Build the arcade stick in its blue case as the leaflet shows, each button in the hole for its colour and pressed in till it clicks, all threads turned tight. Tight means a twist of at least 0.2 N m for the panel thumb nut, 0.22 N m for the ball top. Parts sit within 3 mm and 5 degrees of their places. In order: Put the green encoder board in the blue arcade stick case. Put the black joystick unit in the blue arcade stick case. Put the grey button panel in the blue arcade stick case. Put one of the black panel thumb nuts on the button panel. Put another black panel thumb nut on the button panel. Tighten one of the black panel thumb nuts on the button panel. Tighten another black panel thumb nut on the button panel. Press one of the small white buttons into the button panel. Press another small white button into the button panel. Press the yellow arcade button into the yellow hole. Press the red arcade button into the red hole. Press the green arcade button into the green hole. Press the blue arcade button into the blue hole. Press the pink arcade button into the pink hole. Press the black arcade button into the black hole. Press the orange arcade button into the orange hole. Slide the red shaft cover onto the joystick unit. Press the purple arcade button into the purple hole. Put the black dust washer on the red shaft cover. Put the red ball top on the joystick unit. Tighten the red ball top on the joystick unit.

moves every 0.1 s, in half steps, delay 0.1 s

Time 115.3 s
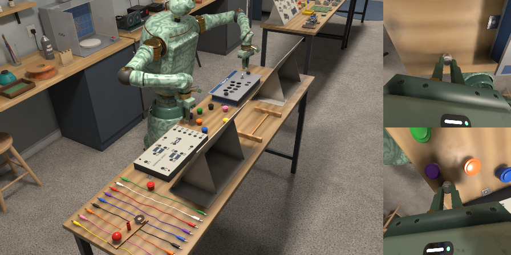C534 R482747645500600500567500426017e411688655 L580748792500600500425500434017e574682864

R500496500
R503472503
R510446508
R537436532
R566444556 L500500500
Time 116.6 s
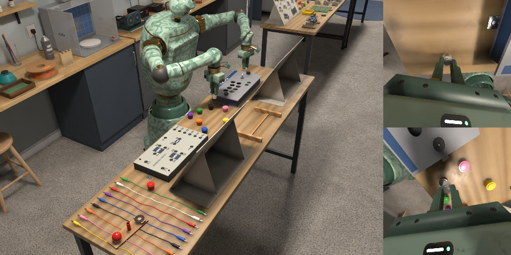C534 R524729678499600500567500426017e455687653 L580748792500600500425500434017e574682863

R597484582
R597484582
R595484581
R595486581
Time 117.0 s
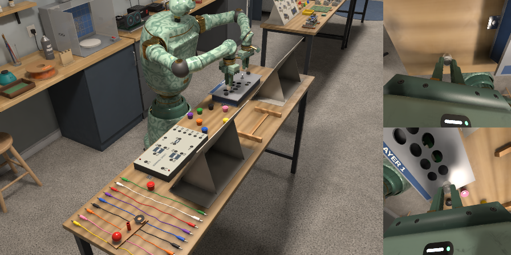C534 R545726696499600500567501426017e479684663 L580748792500600500425500434017e574682864

R595486579
R594488576
R583502568
R567520555
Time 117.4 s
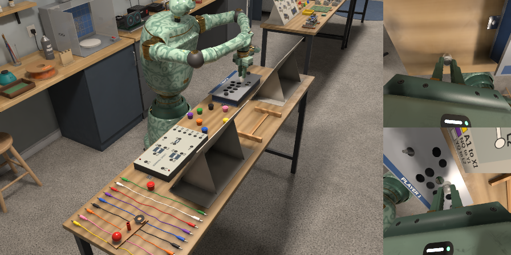C534 R565723713499600500567501426017e499681681 L580748792500600500425500434017e574682864

R541538532
R516546513499500497500
R504532501
hold
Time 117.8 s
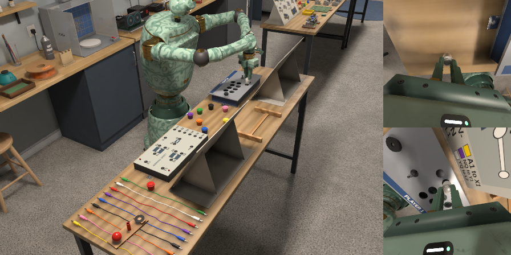C534 R573731719500600500567500426017e506684693 L580748792500600500425500434017e574682864

hold
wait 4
R499500497
hold
hold
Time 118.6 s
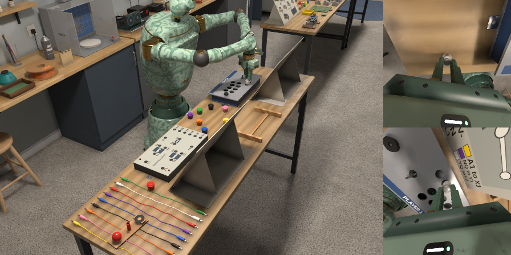C534 R573732719500600500567500426017e506685693 L580748792500600500425500434017e574682864

hold
R494504504
R491512507
R493518506
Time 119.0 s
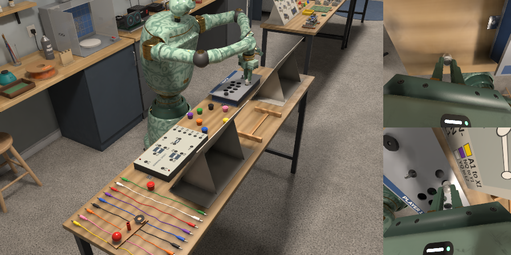C534 R572733719500600500567500426017e506685692 L580748792500600500425500434017e574682864

R497522503
R497526501
R498524499
R500520500
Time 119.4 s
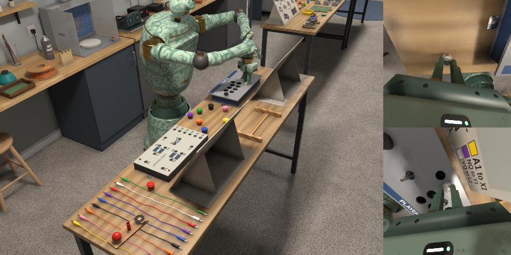C534 R572738719500600500567500426018e506689692 L580748792500600500425500434017e574682864

R500516500
hold
hold
R498504499
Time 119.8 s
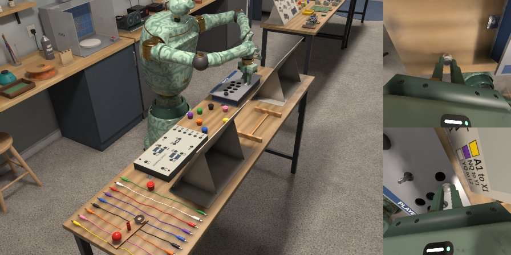C534 R572739719501600500567499426017e506690692 L580748792500600500425500434017e574682864

R498498499
hold
hold
R498496499500500500510 L498472499
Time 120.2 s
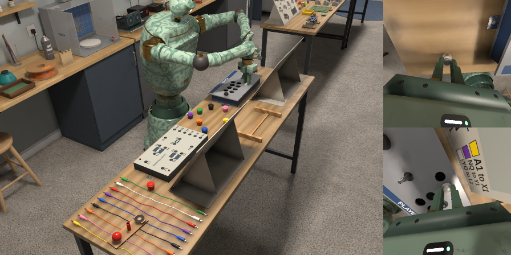C534 R572739719500600500567500426017e505690692 L580748792500600500425500434017e574682864

R498496499500500500507 L499446493
L498428467500508500500
R497498497 L497426438500516500500
R491490479 L494442407500522500500
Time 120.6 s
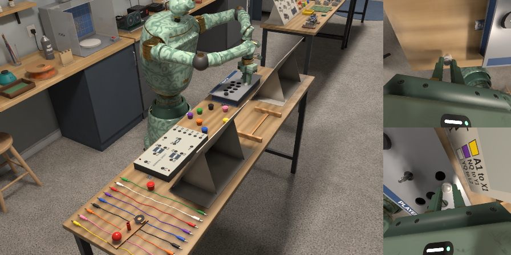C534 R572739719500600500567500426024e505690692 L580736788500600499422500437017e574678861

R480480458 L493462389500524500500
R465482426 L493472383500526500500
R451490401500500500506 L493474383498528499500
R446496388 L492474380498528499500
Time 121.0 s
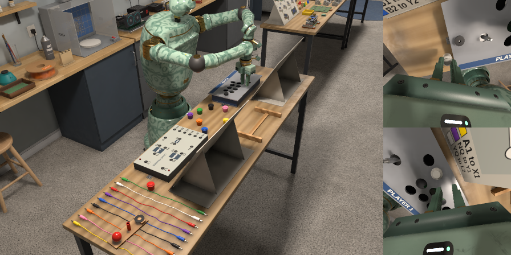C534 R566736707501600500567499426026e501688684 L578728764500600501412500452017e580672839

R446500386 L492474380498526499500
R446502386 L493476383498526499500
R445502385 L493482387498528499500
R444502387 L495506410498522499500
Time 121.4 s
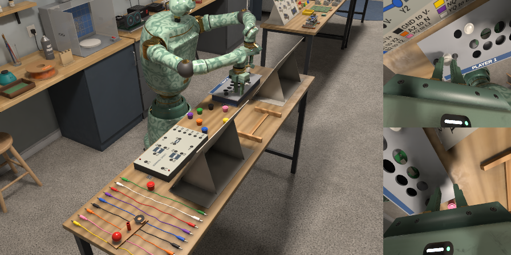C534 R554736683501600500567500426030e486688668 L577722739499600501404499471017e578669814

R446502388 L497532436497514497500
R446502386499500502500 L498546467496508499500
R446502388 L500548489
R449504396 L501532498
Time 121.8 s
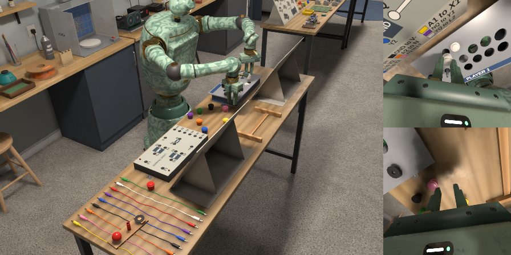C534 R543737658500600500568500426030e472687659 L576729727500600500402500480017e575674799

R455508407
R465514430
R478520457
R490516481
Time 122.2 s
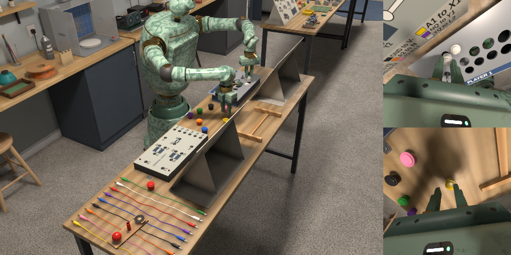C534 R534739641500600501567500426030e464687655 L576732727500600500402500480017e575677799

hold
hold
hold
hold
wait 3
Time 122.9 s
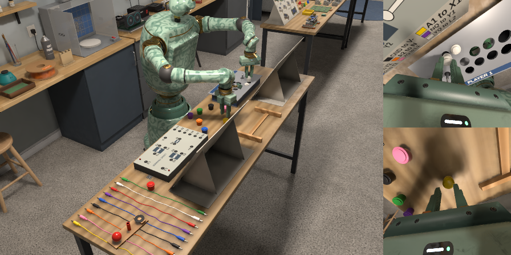C534 R533741639500600500567500426030e463688655 L576732727500600500402500480017e575677799

R499496502
hold
R499498502
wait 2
R502514501 L503504503
R504528500 L505512504
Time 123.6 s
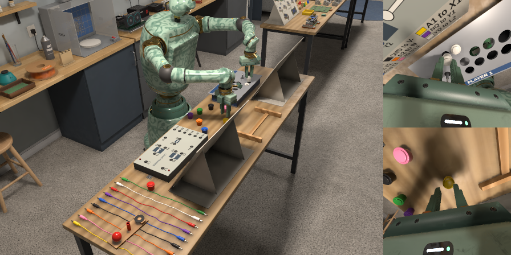C534 R534741639500600500567500426030e463687655 L576732727500600500402500480017e575677799

R505530498 L506520502
R503526499 L502522501
R500518500 L497524501
R499512502 L499524502
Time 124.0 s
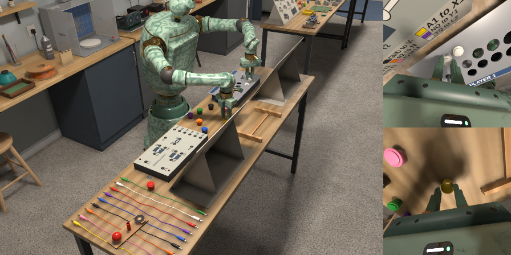C534 R535747639500600500567500426030e465691656 L577736727499600500402499480017e575679800

L499520502
L500516500
hold
L499506502
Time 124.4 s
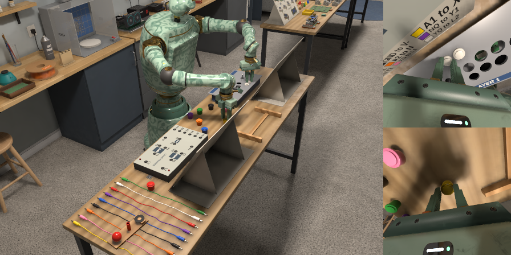C534 R535748639500600500567500426031e465691656 L577739727500600500402500480017e575682799

L499500502
L499494502
L499492502
hold
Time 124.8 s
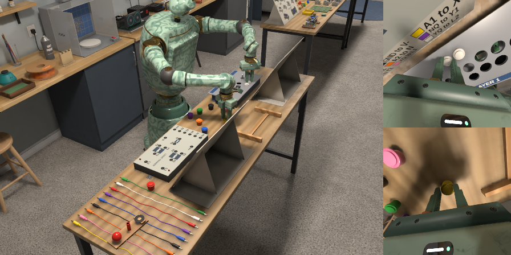C534 R535748639500600500567500426031e465691656 L577740727500600500402500480017e575682799

hold
L499498502
hold
hold
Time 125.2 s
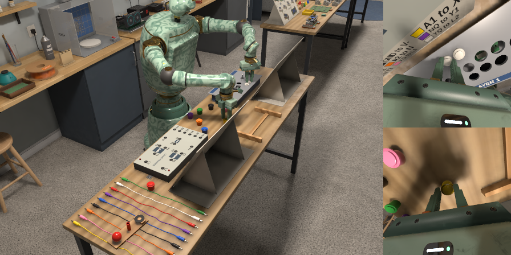C534 R535748639500600500567499426031e465691656 L577740727500600500402500480017e575682800

hold
L500500500500500500500
hold
hold
hold
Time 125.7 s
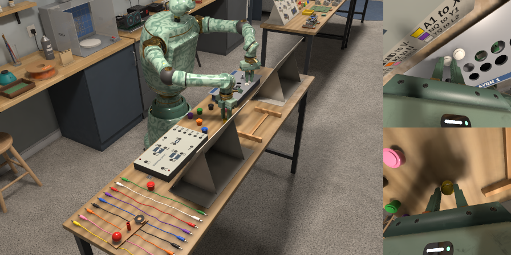C534 R535748639500600500567499426031e465691656 L577740727500600500402500480017e575682799

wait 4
R500500500 L500500500500500500510
R500496500 L500500500500500500507
hold
R497496501500500500470 L499494502
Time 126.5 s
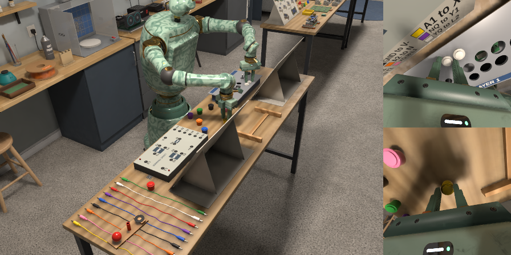C534 R535747639500600500567500426030e465691656 L577740727500600500402500480026e575682799

R497498501 L499474513
L500452526
L503446553
R499494502 L504454577502500501506
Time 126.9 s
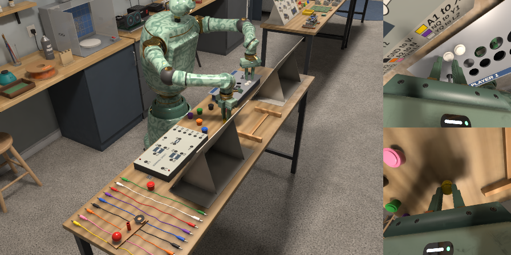C534 R535747639500600500567500426023e465691656 L577734729500600499402500480024e576678802

R501472507 L506466593
R506446517 L506474599
R515434549 L505478601
R525436583 L504480598
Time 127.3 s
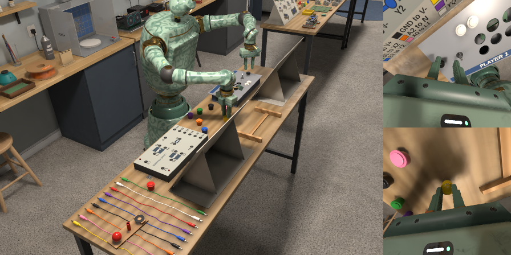C534 R535742640500600500567500426023e465688656 L579727748500600500402500480030e580673820

R532454608 L504486588502498501500
R535474617 L503488568
R537484623 L500494539
R537484623
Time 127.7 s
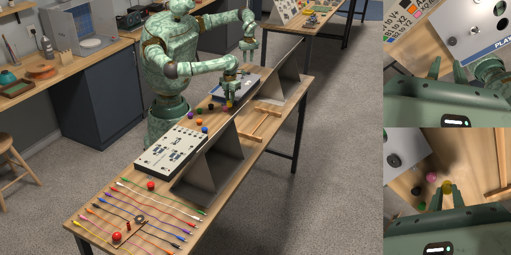C534 R542732661500600499567499426023e470684658 L579723766500600500402500479030e580671838

R537486623 L499498502
R537486623
R537488623
R536488620
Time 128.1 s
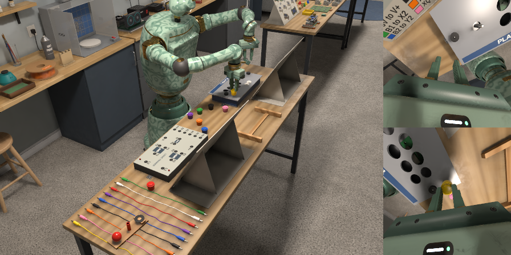C534 R550729687500600499567500426023e483683665 L580723767500600500402500479030e580671840

R532494608
R529502595
R520518568
R511528543
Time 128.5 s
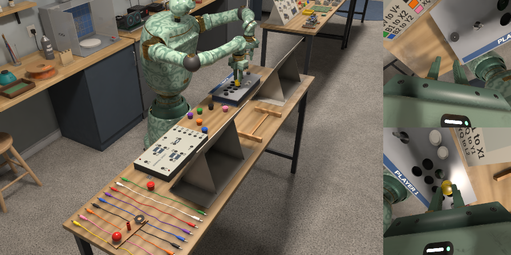C534 R557728711499600499567500426023e495683677 L580723767500600500402500479030e580671839

R503520519 L498500499
hold
hold
hold
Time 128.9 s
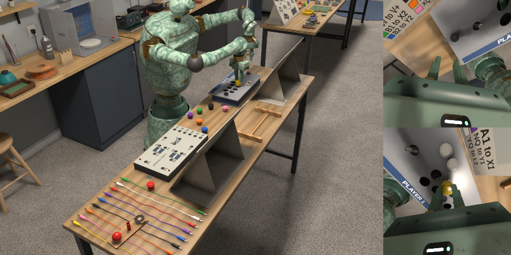C534 R559732716500600500567500426023e498686680 L579723767500600500402500479030e580671839

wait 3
R498500499
hold
R498498499
hold
hold
R498506499
R497514497
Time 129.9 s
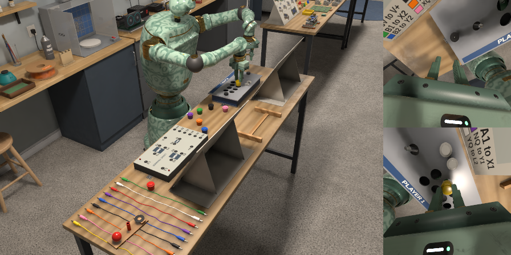C534 R559732716500600500567500426023e498686680 L579723767500600500402500479030e580671839

R497520497
R498522499
R499524502
R499520502
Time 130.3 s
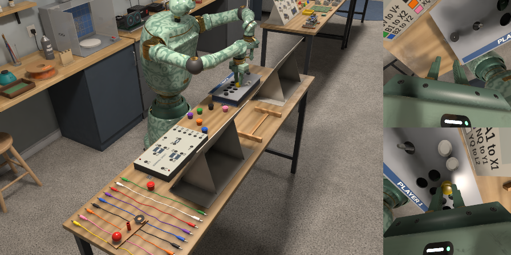C534 R559737715500600500567500426023e497689679 L579723767500600500402500479030e580671839

R497516501
R498514499
R498510499
R498508499
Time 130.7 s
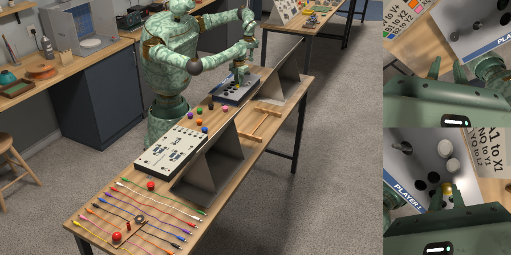C534 R559739716500600500567499426023e497691679 L579723768500600500402500479030e580671839

R498500499
R498494499
hold
hold
R497498501
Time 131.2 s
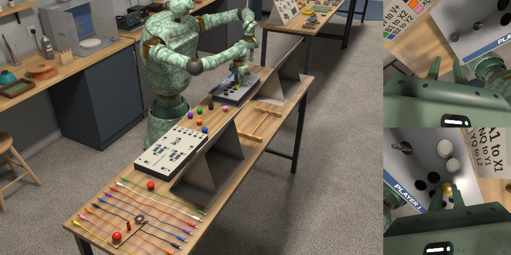C534 R559739716500600500567500426023e497691679 L580723767500600500402500479030e580671839

hold
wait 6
R497498501500500500510
R497498501500500500507
hold
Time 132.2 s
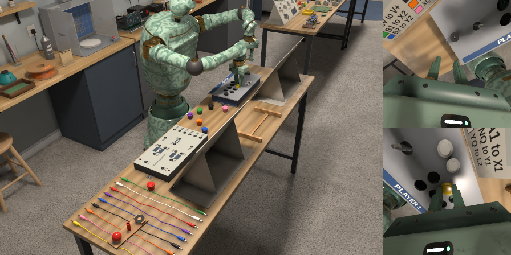C534 R559739716500600500567500426028e497691679 L580723767500600500402500479030e580671839

R494486489
R483468474
R463462447
R442474419
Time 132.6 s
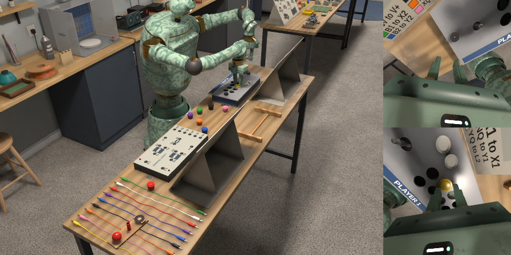C534 R557736713500600499567499426030e495689677 L580723767500600500402500479030e580671839

R428488400502500501500
R424496394
R425498392
R425498392
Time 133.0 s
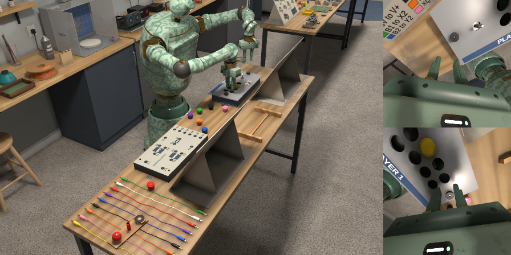C534 R543732694501600500567500426030e479687663 L579723767500600500402500479030e580671839

R423500392
R422500393
R423500392
R423498392
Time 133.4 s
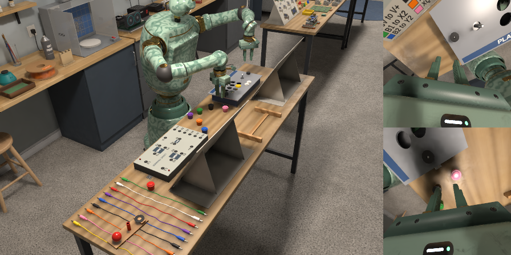C534 R527732671501600501567500426030e457686653 L579723767500600500402500479030e580671840

R425498392
R424500394497500501500
R424500394
R424498394
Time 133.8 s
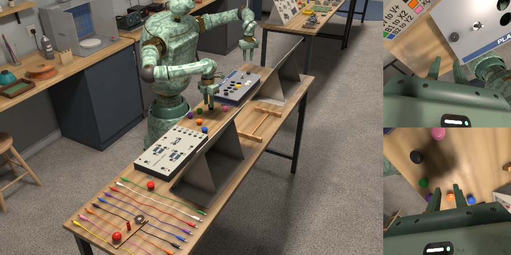C534 R511732648500600501568500426030e439684650 L579723767500600500402500479030e580671840

R425498392
R424500394
R424500394
R424498394
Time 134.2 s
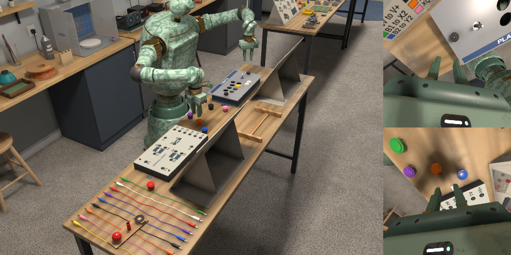C534 R494732626500600501568500426030e427683651 L579723767500600500402500479030e580671840

R426498395
R430502401
R442506419
R458510442
